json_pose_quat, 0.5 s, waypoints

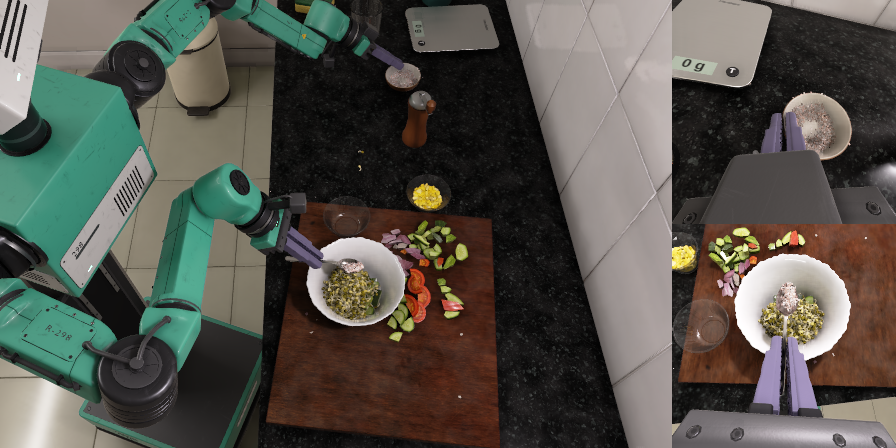R 419 103 127, 55 14 -82, 17 -98 -5, 6. L 399 717 32, 71 32 -63, 54 -82 20, 4. Camera 612 -341 1021, -17 50 -85, 94 33 0
{"right": {"position": [0.419, 0.103, 0.127], "rotation": [0.048, -0.951, -0.077, -0.295], "gripper": 0.006}, "left": {"position": [0.399, 0.717, 0.032], "rotation": [0.037, -0.850, -0.300, -0.431], "gripper": 0.004}}

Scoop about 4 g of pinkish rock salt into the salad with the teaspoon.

{"right": {"position": [0.419, 0.104, 0.127], "rotation": [0.049, -0.950, -0.084, -0.295], "gripper": 0.000}, "left": {"position": [0.399, 0.718, 0.032], "rotation": [0.036, -0.855, -0.294, -0.427], "gripper": 0.000}}
